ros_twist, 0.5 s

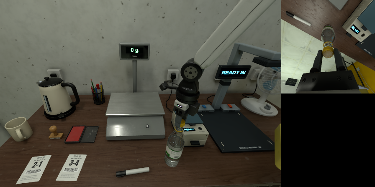R 426 63 238, -1 0 -100, -7 -100 0, 30. Camera 311 414 551, 56 -65 -52, -75 -67 2

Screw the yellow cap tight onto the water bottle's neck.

twist: {linear: {x: 0.001, y: 0.001, z: -0.035}, angular: {x: 0.00, y: 0.00, z: -0.12}}
gripper: {position: 0.000}
